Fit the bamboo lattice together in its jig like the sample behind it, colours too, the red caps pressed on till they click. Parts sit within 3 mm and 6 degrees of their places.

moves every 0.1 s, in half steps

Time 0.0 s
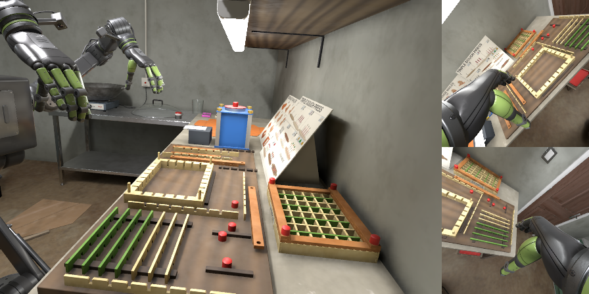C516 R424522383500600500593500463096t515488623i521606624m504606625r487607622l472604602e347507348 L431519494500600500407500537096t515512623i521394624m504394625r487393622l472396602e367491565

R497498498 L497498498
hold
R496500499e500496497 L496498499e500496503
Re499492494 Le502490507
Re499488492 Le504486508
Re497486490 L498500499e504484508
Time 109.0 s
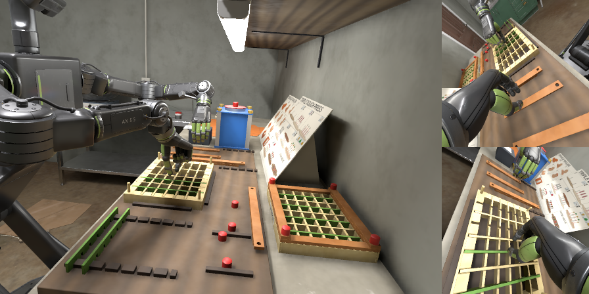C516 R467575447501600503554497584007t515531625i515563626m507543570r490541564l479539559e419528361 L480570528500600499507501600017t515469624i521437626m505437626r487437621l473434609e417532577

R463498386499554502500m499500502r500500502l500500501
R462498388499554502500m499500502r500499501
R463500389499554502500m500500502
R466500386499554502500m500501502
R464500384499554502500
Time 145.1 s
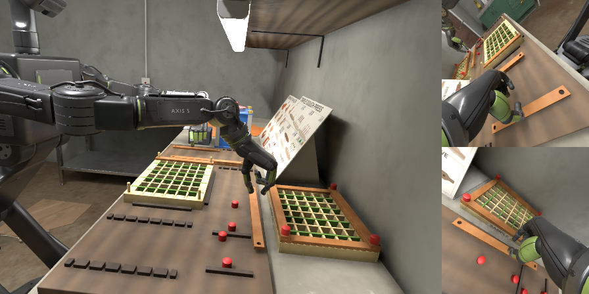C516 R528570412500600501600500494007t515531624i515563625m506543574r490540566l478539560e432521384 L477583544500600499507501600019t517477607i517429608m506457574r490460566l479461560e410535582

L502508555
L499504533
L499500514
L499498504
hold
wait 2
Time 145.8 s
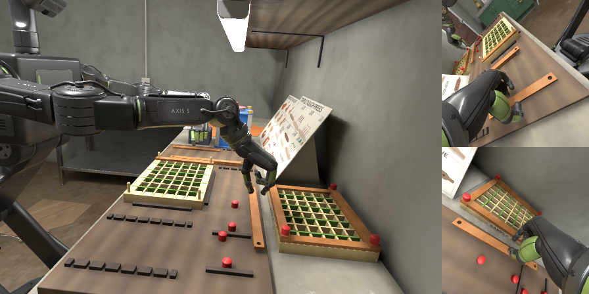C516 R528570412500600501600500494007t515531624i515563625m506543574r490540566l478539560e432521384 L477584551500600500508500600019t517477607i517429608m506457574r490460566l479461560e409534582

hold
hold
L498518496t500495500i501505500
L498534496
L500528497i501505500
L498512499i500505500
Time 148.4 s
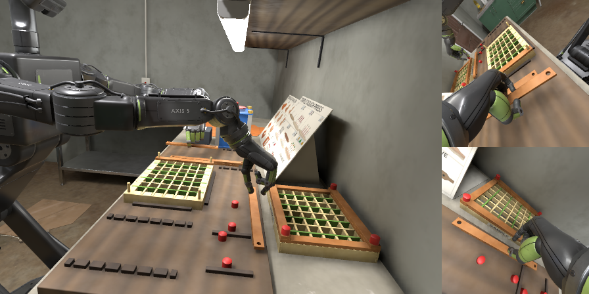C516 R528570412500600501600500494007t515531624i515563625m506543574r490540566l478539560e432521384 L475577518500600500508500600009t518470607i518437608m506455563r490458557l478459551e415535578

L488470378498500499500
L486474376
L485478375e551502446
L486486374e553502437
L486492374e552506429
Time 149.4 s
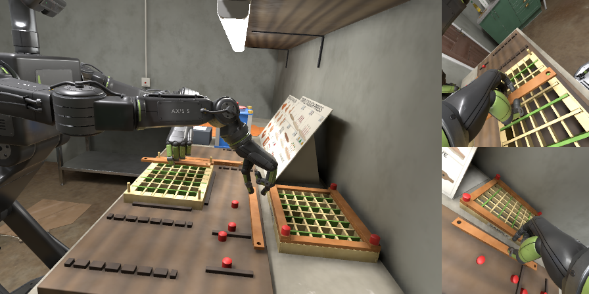C516 R528570412500600501600500494007t515531624i515563625m506543574r490540566l478539560e432521384 L468572449500600500509500600009t518470607i518437608m506455563r490458556l478459551e439538541

L485498378
L486498386e517490401
L487500400498502499500e511488409
L490506426
L493514448
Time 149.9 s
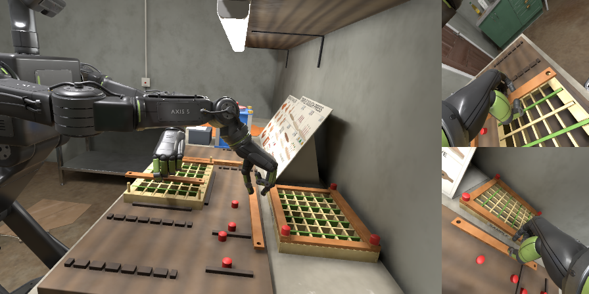C516 R528571412500600501600500494007t515531624i515563625m506543574r490540566l478539560e432521384 L466573422500600499510501600009t518470607i518437608m506455563r490458556l478459551e443536516

L496512473
L496508492
L499504502
hold
hold
hold
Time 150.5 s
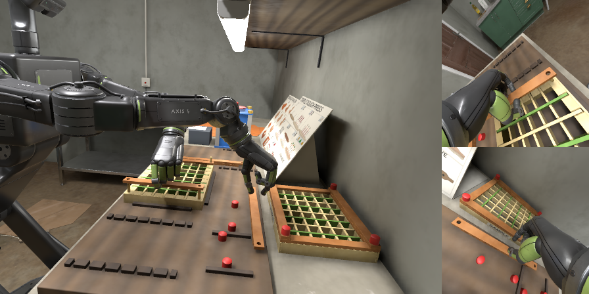C516 R528570412500600501600500494007t515531624i515563625m506543574r490540566l478539560e432521384 L465575419500600499509501600009t518470607i518437608m506455563r490458556l478459551e443537512

hold
hold
L499496504
hold
L498498503
hold
L498498503
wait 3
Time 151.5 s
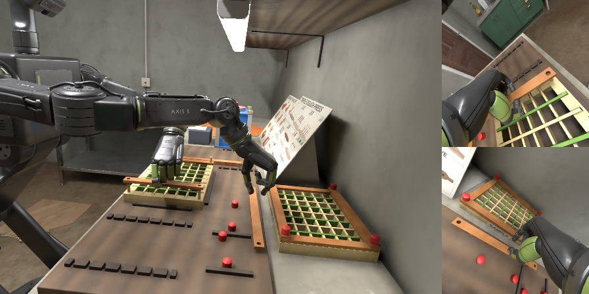C516 R528571412500600501600500494007t515531624i515563625m506543574r490540566l478539560e432521384 L465575420500600499510501600009t518470607i518437608m506455563r490458556l478459551e443537513

L499498502501500498500
hold
L497498500500500500500
hold
L498496503
hold
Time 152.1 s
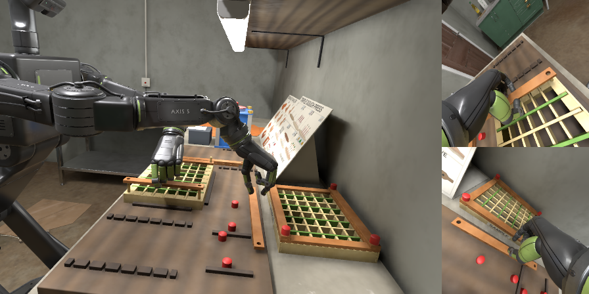C516 R528571412500600501600500494007t515531624i515563625m506543574r490540566l478539560e432521384 L465575420500600499509501600009t518470607i518437608m506455563r490458556l478459551e443537512

L498498503
L499500502
L499502502
L497502500
L497502500
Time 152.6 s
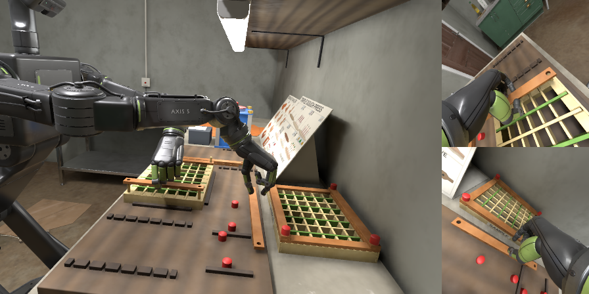C516 R528571412500600501600500494007t515531624i515563625m506543574r490540566l478539560e432521384 L465576419500600499510501600009t518470607i518437608m506455563r490458556l478459551e443537512

L497502500t499493497r500499499l500499500
L499502502
L499502504
L498502506
L498502503
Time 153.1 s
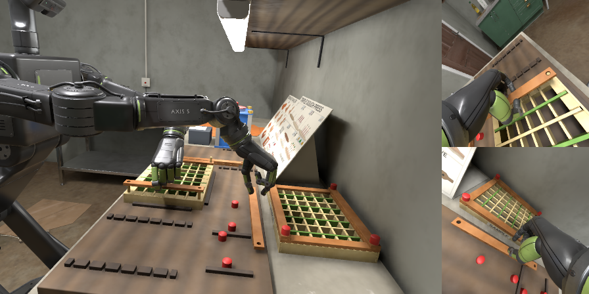C516 R528571412500600501600500494007t515531624i515563625m506543574r490540566l478539560e432521384 L465577420501600499509501600009t517470607i518437608m506455563r490457556l478458551e443538513

hold
hold
L497498500
hold
hold
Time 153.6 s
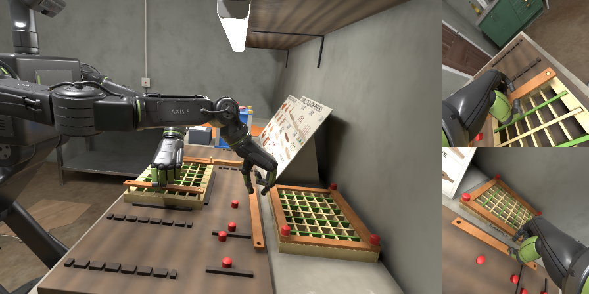C516 R528571412500600501600500494007t515531624i515563625m506543574r490540566l478539560e432521384 L465578419501600499509501600009t517470607i518437608m506455563r490457556l478458551e443538512

L498506503
L498514503
L498516503
L499514502
hold
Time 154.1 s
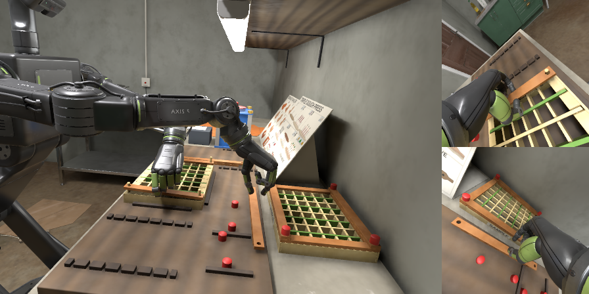C516 R528571412500600501600500494007t515531624i515563625m506543574r490540566l478539560e432521384 L466582419500600499509501600009t517470607i518437608m506455563r490457556l478458551e442540512

hold
L498496503500500500500
hold
hold
Rt500495502i500506502m500500505
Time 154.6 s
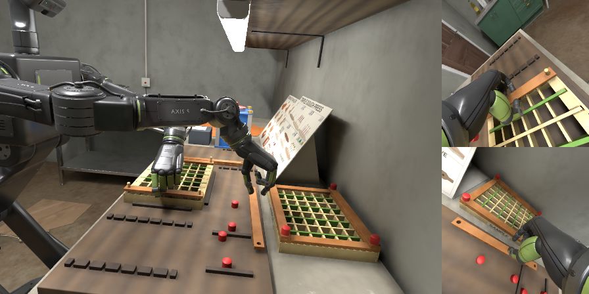C516 R528571412500600501600500494007t515531624i515563625m506543574r490540566l478539560e432521384 L465582420500600500509500600009t517470607i518437608m506455563r490457556l478458551e442540512

Rt499482503i501519503m499504521
Rt500468501i503532501m499526542
Rt500464498i506531498m500549543
Rt501474496i505523496m501556526
Ri505511497m501535507
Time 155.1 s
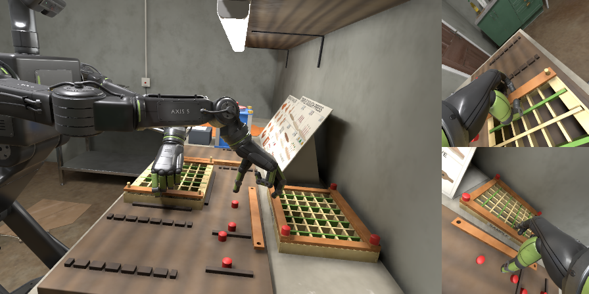C516 R528571412500600501600500494094t515490624i521603625m506596626r490540566l478539560e432521384 L465582420500600500509500600009t517470607i518437608m506455563r490457556l478458551e442540512

Rt500495499m501518500
hold
hold
L499502502t500495498i501507496
L499506502t500498499i500503499
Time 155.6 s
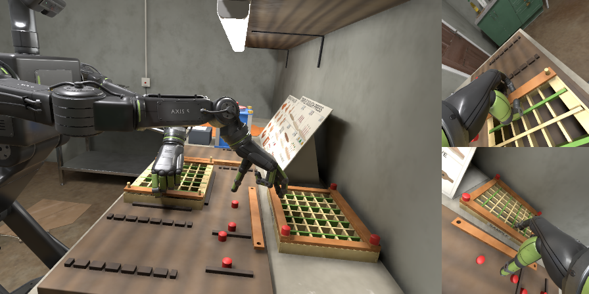C516 R528570412500600501600500494096t515488623i523604625m506606625r490540566l478539560e432521384 L466582420500600500509500600009t517470607i518437608m506455563r490457556l478458551e442541512

L496504502t500501500i500499500
Lt500504501i500497500
L499488502t499506501i499495500
L499474502t499507500i499493500m500501505r500502504l501502503
L499464502t499503499m500501506r500501504l501503505
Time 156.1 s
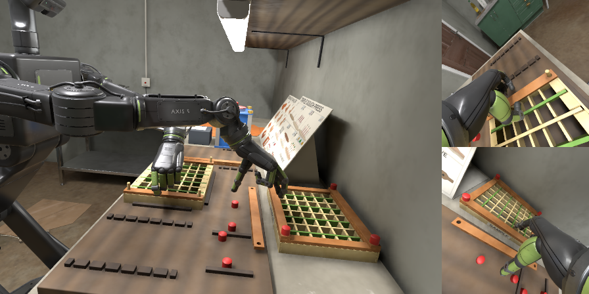C516 R528571412500600501600500494096t515488623i523604625m506606625r490540566l478539560e432521384 L466579419500600499509500600019t516477607i517430608m506456566r490458558l478459552e442540512

L498462503t500501499i500498499m500500506r500502507l500501503
L496468502m500500506l500501505
L499478502m500501505r500500504
L499488502r500500502l501501504
Lm500500502r500500502
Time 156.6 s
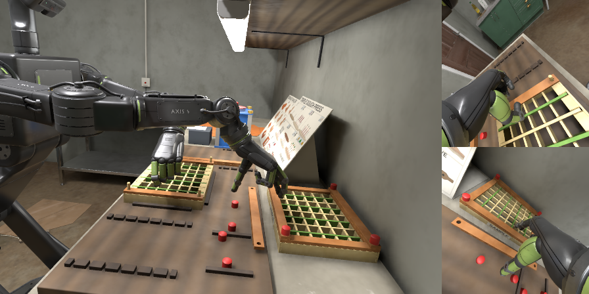C516 R528571412500600501600500494096t515488623i523604625m506606625r490540566l478539560e432521384 L465574420500600500509500600019t516477607i517430607m506457574r490460565l479461559e443537512

hold
Lr500500501
Li500500501
Lt501502504i500496506m500500504
Lt501510513i501485515m499497522
Lt501523517i501473516m498475542
Lt499529511i504471508m499451542
Lt500523503i506485502m501444526
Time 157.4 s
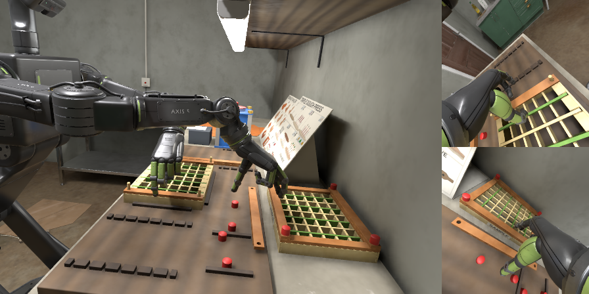C516 R528571412500600501600500494096t515488623i523604625m506606625r490540566l478539560e432521384 L465574420500600500509500600068t517500624i518401625m504433618r490460566l479461560e443537512

Lt498512499i505493499m502465507
Lt498505499m501482500
hold
hold
R496500502t500504501i500496500m500495500 L506490525t500492501i501504501m500506500
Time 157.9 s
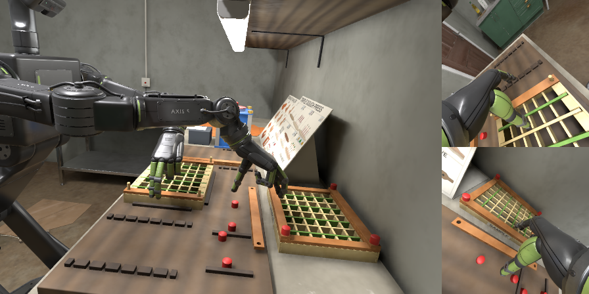C516 R528571412500600501600500494096t515488623i523604625m506606625r490540566l478539560e432521384 L465574420500600500509500600096t515512623i523394624m506394625r490460566l479461560e443537512

R496502502t500512501i500489500m500488500 L514484552500498500500t500483501i501512501m500513500e503492544
R498506503t500514501m500488500 L523486583i500513501m500513500e502494565
R496508505t500513500i500494498m500488500 L530494603t500488500i500511500m500512500e495500580
R496510505t500512500i500491499m500488500 L535498620t500486500i500511500m500512500
R498510503t500513500i500487500m500488500 L535498626t500485500i500511500m500512500
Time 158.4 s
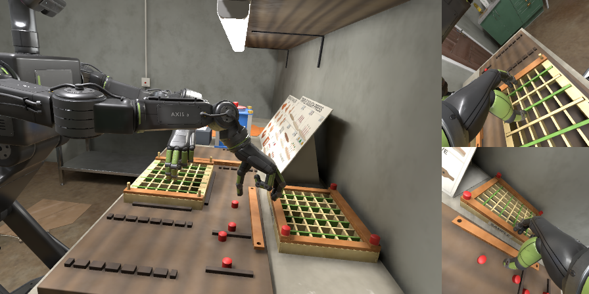C516 R528573412500600501600500494068t515506624i523589625m506589625r490540566l478539560e432523384 L473572443501600499508501600063t515491624i524412626m506413625r490460566l479461560e442536531

R497510500t500513500i500487500m500488500 L537498627t500486500i500511500m500512500
R496510502t500511500i500488500m500488500 L537498627502498501500t500496500i500511500m500512500
R496510502t500501500i501500500m500496500 L537498627t500499500i500507500m500505500
R496512502t500503500i500498500m500499500r500500499l501500499 L537498627t500498500i500506500m500505500e475494560
R497510500i500496500m500496500r500501500l501500500 L538500625e477490551
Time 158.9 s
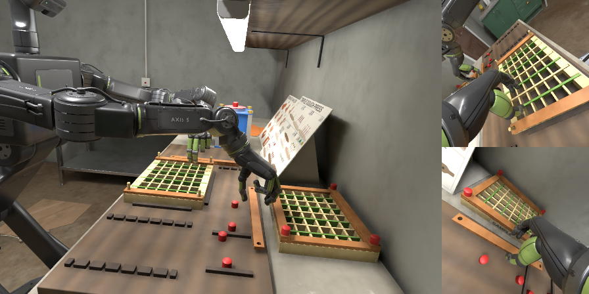C516 R528577413500600501600500494044t515518624i524577625m506576625r490540566l479539560e432525384 L483572478500600500508500600038t515480624i524427626m506427625r490460566l479461560e435537552

R497510500t500504500i500495500r500500501 L538502622i500503500e479490542
R497510500t500501500i500501500m500499500r500500501 L534506614500498500500i500501500e485492532
R497510498t500505499i500499500m500499499r500500499l500500499 L528510599e488496521
R497506498t500502500i500498500m500499500r500500499l500499500 L518524568e495502509
R497504498t500503500m500498500l500500499 L510534536
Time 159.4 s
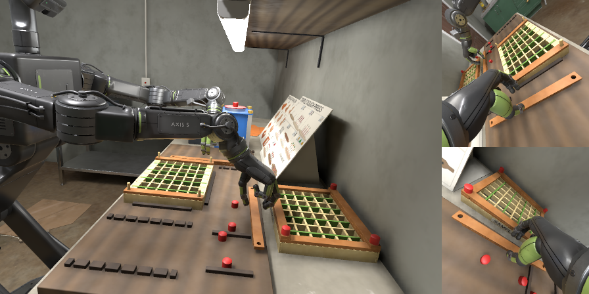C516 R528580413500600501600500494034t515523624i524572625m506572625r490540566l479539559e432526385 L492575506500600499507501600033t515477624i524429626m506429625r490460566l479461560e430535561

Rt500506499i500496499m500496499r500500498l500500498 L503528515
Rt500499500i500499500m500500501r500500501l500500501 L500514503
Rr500500501l500500501
Rm500502501
Ri500501500
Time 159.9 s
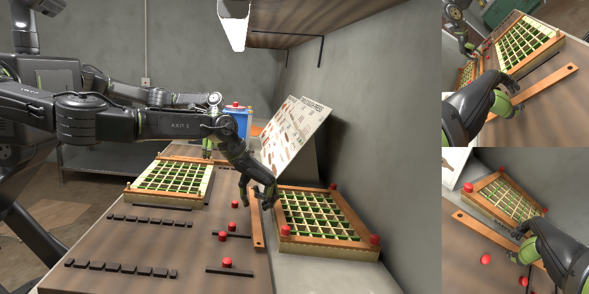C516 R528580413500600501600500494033t515523624i524571625m506571626r490540566l479539560e432526385 L493579508500600500507500600033t515477624i524429626m506429625r490460566l479461560e430537561

hold
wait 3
L497498495
hold
hold
hold
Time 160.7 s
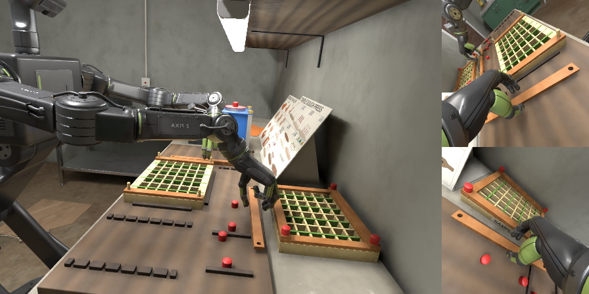C516 R528580413500600501600500494034t515523624i524571625m506571626r490540566l479539560e432526385 L493580508500600500507500600033t515477624i524429626m506429625r490460566l479461560e430537561

R496518502t500505500i500496500m500494499 L497516498t500495500i500506500m500505500
R496536502 L495532496
R497530500i500496500m500495500 L497528498i500507500m500505500
R498510499t500504500i500496500m500496500 L498510499t500496500i500506500m500505500
R496500499i500496500m500496500 L497500500500502500500t500496500i500506500m500505500
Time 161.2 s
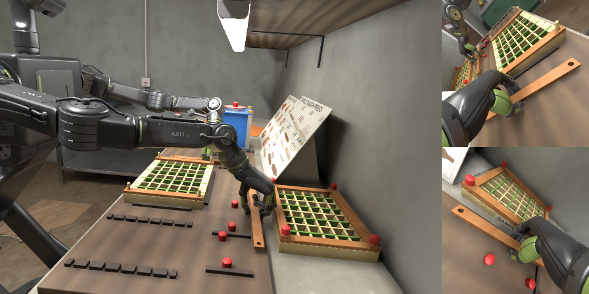C516 R528586413500600501600500494021t515528624i524565625m506564625r490540566l479539560e432529386 L493585507500600499507501600020t515472624i524437626m506436625r490460566l479461560e430539560

Rt500504500i500496500m500495500 L496500499t500496500i500502499m500505500
R496500499t500499500i500496500m501500500 Lt500498500i500503499m500501500
Rt500501500i499500500m500499500 Lt500493498i499505498m500501499r500500499l500500499
R497494498t500505499i500499500m500498499 L497492500t501489497i499507498m500503498r500500497l501500497
R497484498t501510498i500497499m499495498r500500497l500500498e503486502 L497484500t501488496i499508498m500505498
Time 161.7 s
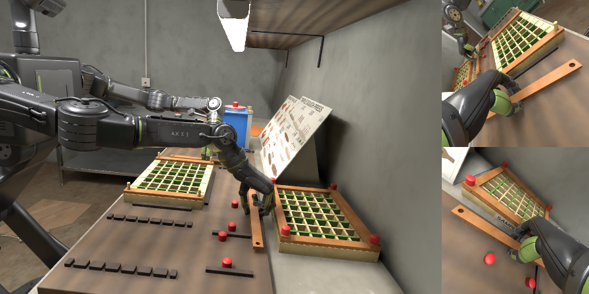C516 R528586413500600501600500494019t515529624i524563626m506563626r490540566l479539559e432529386 L493585508500600500508500600018t515471624i524439626m506437625r490460564l479461558e430539560

R498470499t501512496i500495498m499494497l501500497 L498470499t501488497r500500497l501499497
R496462499t501511497i499495498r500500497 L498464499m500506498r500500497l501500497
R496474499t501511497i499494499m500493498r500500497l501501497 L498472499500498500500t502488497l500500498
Ri499494499r500500497 Lm500505498r500500497l500500498
Rt500511497r500500497l500500498
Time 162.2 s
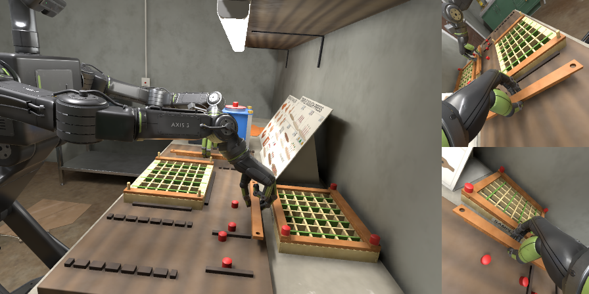C516 R528580413500600501600500494018t516530624i524563626m506562626r490540561l479540555e432526385 L493579508500600500507500600018t515471624i524439626m506438625r490460559l479461554e430537561

Rr500500497l500500498 Lr500499497l500499498
R493496502 L497494498
R483486515r500501498l500501498 L490476497
R470476528 L484458495r499499499l500499499
R454470548 L472456490
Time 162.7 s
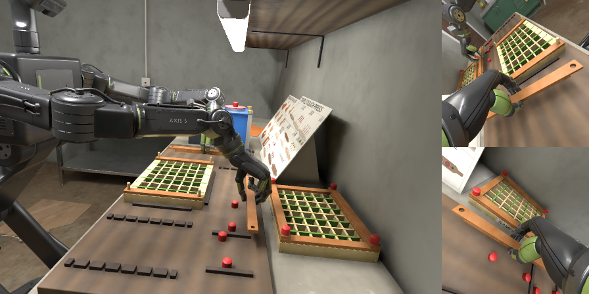C516 R524577418500600501600500493018t515530624i524563626m506562626r491541558l479541552e431524382 L491574507500600499507500600018t515471624i524439626m506438625r490458557l479459552e430536562

R440468565r499501499l500501499 L464462487500498500500
R430466578502498501500 L472476490r500499499l500499499
R427466582e501480498 L485488493
R428466583r500501499e504480508
R428470583502498501500e508480516 L497496498
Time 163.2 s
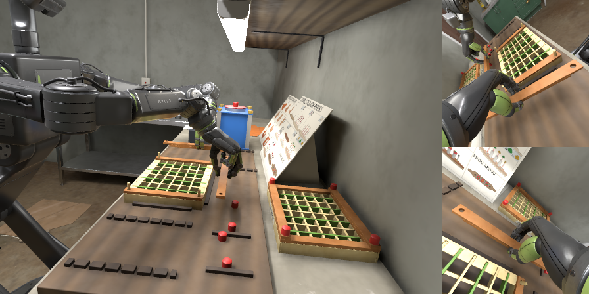C516 R505569440500600501600500495018t515530624i524563626m506562626r490542556l478542551e430520379 L486570505500600500506500600018t515471624i524439626m506438625r490458556l478458551e428534565

R432480579
R438496568
R457512545500498500500
R474528526
R487524510
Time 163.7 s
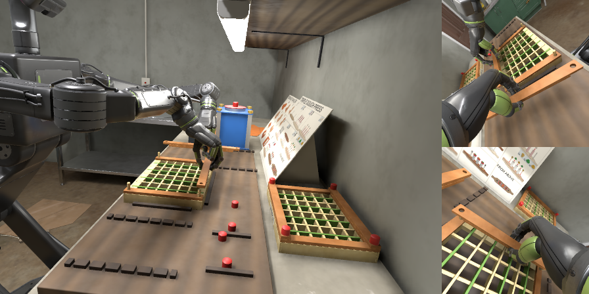C516 R493572453500600501600500496018t515530624i524563626m506562626r490542556l478542551e432520384 L486570505500600499506501600018t515471624i524439626m506438625r490458556l478458551e428535565

R496512502 Lt503487497i498507498
R498502499
hold
hold
hold
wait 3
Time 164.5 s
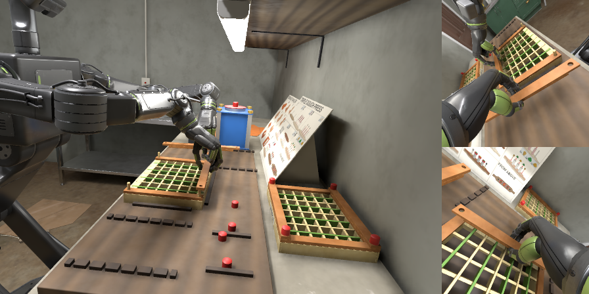C516 R493573453500600502600500496018t515530624i524563626m506562626r490542556l478542551e432521384 L486570505500600500506501600018t516471625i524438626m506438625r490458556l478458551e428535565

hold
R498498496
hold
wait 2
R497500500500504500500
R497502500498506499500
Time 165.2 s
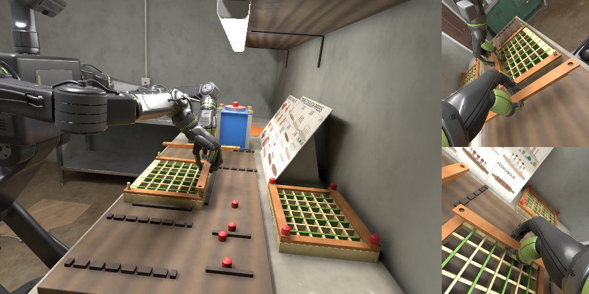C516 R493573453500600501600500494018t515530624i524563626m506562626r490542556l478542551e432521384 L486570505500600500506500600018t516471625i524438626m506438625r490458556l478458551e428535565

R498502499
R498502499 Lt501488497
R500502500
R500502500
R497502498
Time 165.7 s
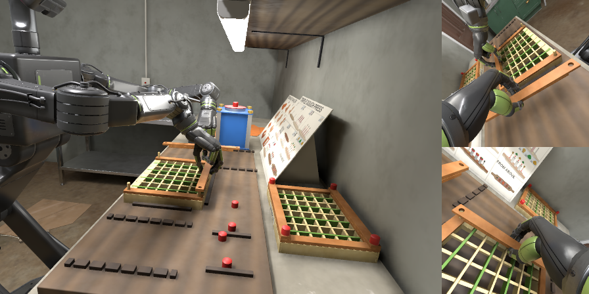C516 R494574454501600501600500493018t515530624i524563626m506562626r490542556l478542551e432522385 L486570505500600500506500600018t516471625i524439626m506438625r490458556l478458551e428535565

R493502497
R494500498
R498500499
hold
hold
hold
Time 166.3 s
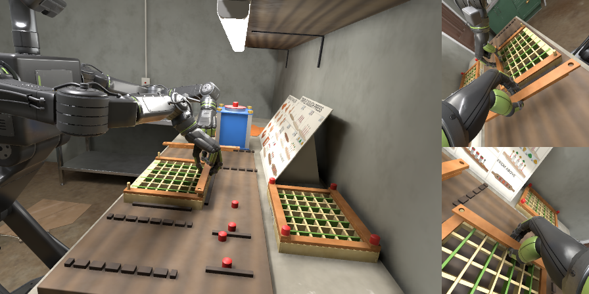C516 R494575453500600501600500493018t515530624i524563626m506562626r490542556l478542551e432522385 L486570505500600499506501600018t516471625i524439626m506438625r490458556l478458551e428535565

R498502499
R498508499
R497508498
R497504498
R497502498
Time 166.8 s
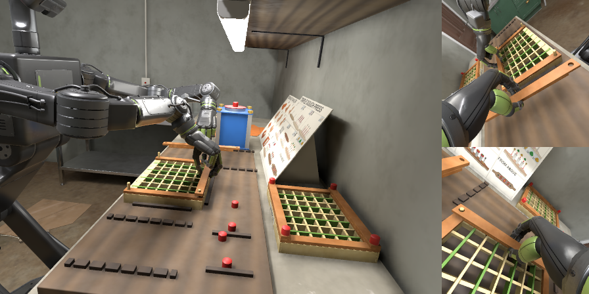C516 R494577453500600501600500493018t515530624i524563626m506562626r490542556l478542551e432523385 L486570505500600499506501600018t516471625i524439626m506438625r490458556l478458551e428535565

hold
hold
hold
R498500499t501505499i500497499m500497499 L489486488500490500500
R498504499t499500500i500499500m500499500 L480476477500478500500e490490515
R497504498t500498500i500502500m500502500 L469478462500466500500e485490522
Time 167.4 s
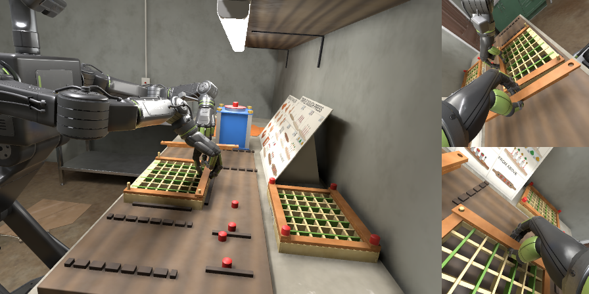C516 R494578454500600501600500493019t515529624i524563626m506562626r490542556l478542551e432524385 L484568503500600499498501600018t516471625i524439626m506438625r490458556l478458551e426534567

Rt500496500i500505500m500504500 L459486452500458500500t500488496i499507498e481494523
R497482498t500495500i500507500m500508500r500499502l500499501 L451494443500450500500
R499464494t500497500i500505500m500506500r500497503l500498504 L447496438500444500500
R505464478500496500500t500499500r500499506l500499503 L446498434499442502500
R512474456500490500500m500500499r500500504l501498503e489482466 L446496434499442502500
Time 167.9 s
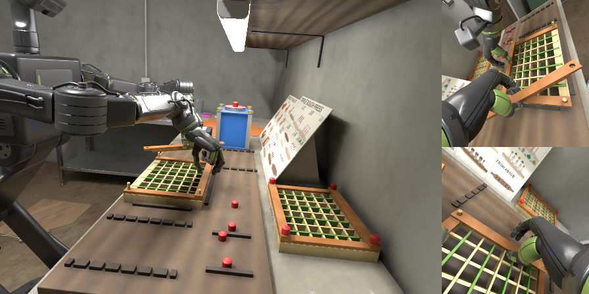C516 R494573452501600501600500495031t515524624i524570626m506570626r490540560l478540554e432522383 L472566488500600500452500588017t515471624i524439626m506438625r490458556l478458551e423532572

R520484427500482500500r500499503l501499504e480490445 L444498432499442502500
R526492403500476500500r500500502e469496429 L444498432499440502500
R530498388500474500500r500500502l500501503e463500427 L447498432499440502500
R532500383500472500500r500500502l500500502e462506436 L446496434499440502500
R534510384500470500500r500500502e466512447 L447496438499442502500
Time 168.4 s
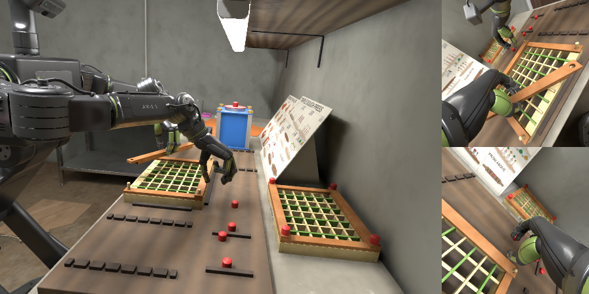C516 R502572426500600501599500516031t515524624i524570626m506569625r490540564l479539559e423521366 L457566470499600498413500550017t515471624i524439626m506438625r490458556l478458551e433535558

R533524385500472500500e473514460 L451500440497446500500
R527530396500474500500 L454510448500452500500e538514395
R526518410500476497500 L462506457500460500500t502488497r500499500e528484410
R521520429498482499500 L474518472500472500500e519478441
R514516447500486500500 L483524486500484500500e511482468
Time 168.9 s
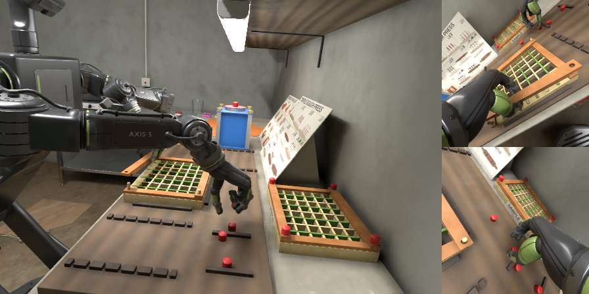C516 R511579399500600501593500538031t515524624i524570626m506569625r490540565l479539560e418524359 L446570456500600497401500511018t515471624i524439626m506438625r490457556l478458551e442535533

R508504471498490499500 L491516495500492500500e507484488
R502502488 L496510502e504486498
R500498497
R497496500500500500500
hold
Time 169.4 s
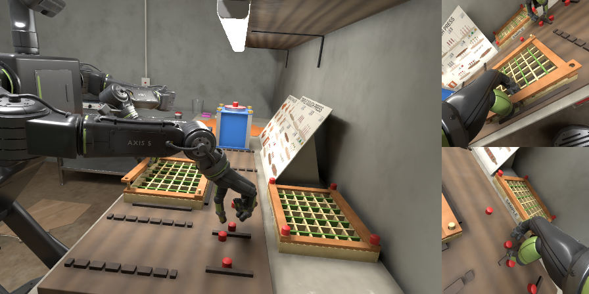C516 R512580394500600501591499542031t515524624i524570626m506569625r490540565l479539560e418526359 L445572456500600497400500508018t515471624i524439626m506438625r490457556l478458551e443532531

R499498502
hold
R498498503
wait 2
R498496503 L499498504
R498496506
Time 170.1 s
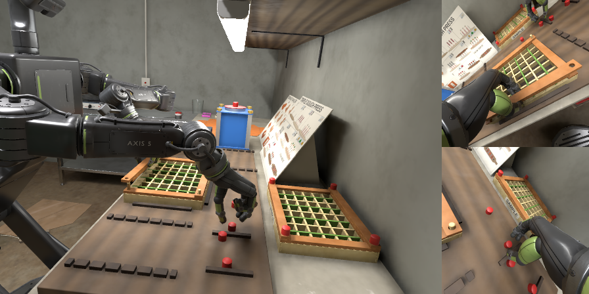C516 R512580394500600501591499542031t515524624i524570626m506569625r490540565l479539560e418526359 L445572456500600497400500508018t515471624i524439626m506438625r490457556l478458551e443532531

L499498504
hold
hold
hold
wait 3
R498518503t500505500i500494500m500496500 L499500502500496500500e501496498
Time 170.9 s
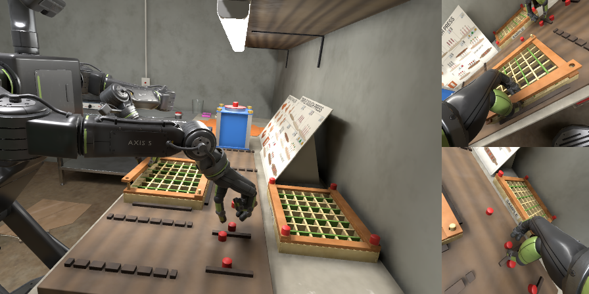C516 R512580395500600501591499542030t515524624i524569626m506569625r490540565l479539560e418526359 L446573456500600497400500508018t515471624i524439626m506438625r490457556l478458551e443532532

R499536504 L499504502500494500500e502490494
R500530503t500505500i500494500m500496500 L499504502e502486497
R499510502t500504500i500494500m500495500 L499504502e503482500
R498500503t500504500i500494500 L500502503t503488497m499506498
Rt500504500i500494500m500495500 L500502503
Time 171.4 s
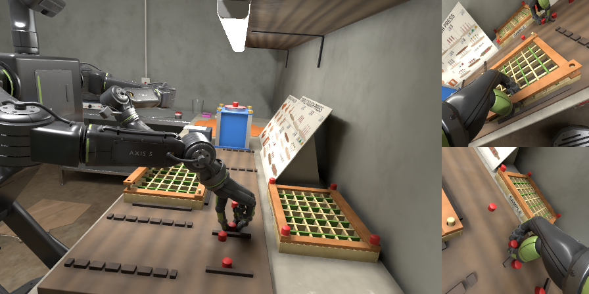C516 R512586395500600501591499542014t515531624i524560626m506562625r490540565l479539560e419529360 L446574456500600497400500505018t515471624i524439626m506438625r490457556l478458551e444529531

Rt500504500i500494500m500495500 L496500502
Rt500499500i500499499m500495500 L493502502
R499500502t500504499i499497499m500499500 L496502502
Rt501509497i499496498m500499498r500501499l500501498 L499502502
R496492502t501511497r500500497l501500497
